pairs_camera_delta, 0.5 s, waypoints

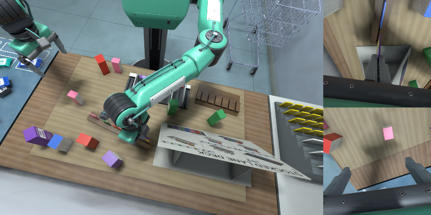R -404 -170 558, -7 39 92, -41 83 -38, 110. L -71 107 574, 16 48 86, 43 -82 38, 2. Base. Camera 728, 7 -39 -92

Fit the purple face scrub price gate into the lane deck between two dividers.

R: position x=+0 y=+1 z=+0 rotation rx=+0.1 ry=+0.0 rz=+0.0 | L: position x=-2 y=-73 z=+21 rotation rx=-3.0 ry=+15.6 rz=+36.3 grip=-2 | base forward=+0 left=+0 turn_left=+0.0
